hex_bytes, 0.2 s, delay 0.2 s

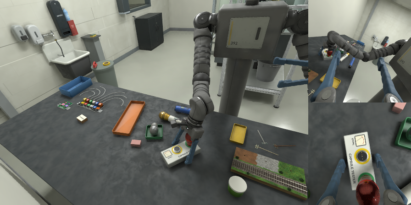R 57 642 464, -34 93 -16, -41 0 91, 100. L 470 348 600, -94 7 34, 32 -26 91, 124. Camera 661, -7 60 80, 99 11 0

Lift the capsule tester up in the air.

8008008008008008008428008008008008008006E4
